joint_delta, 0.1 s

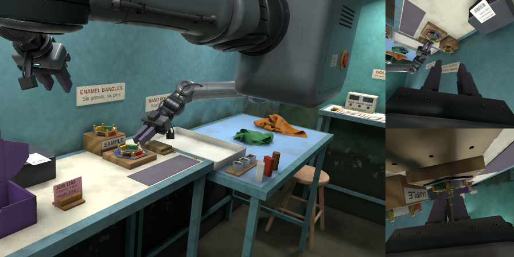R joints 40 34 -53 78 -57 18 23, 504 -46 61, 0 89 -46, -100 0 0, 17. L joints 71 91 -68 122 -49 21 72, 449 304 289, 37 -63 -68, 86 50 0, 34. Torso joints 556. Base. Camera -237 770 436, 52 -81 -28, -82 -56 9

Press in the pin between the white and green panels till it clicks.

R501500500501500498501505 B500500500
